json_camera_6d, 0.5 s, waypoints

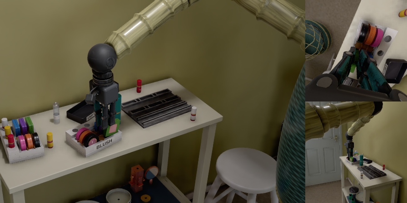R -153 61 1516, -2 83 56, -69 -41 59, 15. Base. Camera 953, 6 -85 -52
{"arm": {"position": [-0.153, 0.061, 1.516], "rotation": [-0.720, 0.381, -0.580, -0.694, -0.413, 0.590], "gripper": 0.015}, "base": [0.000, 0.000, 0.000]}

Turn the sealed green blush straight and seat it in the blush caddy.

{"arm": {"position": [-0.157, 0.074, 1.519], "rotation": [-0.720, 0.411, -0.559, -0.694, -0.410, 0.592], "gripper": 0.010}, "base": [0.000, 0.000, 0.000]}
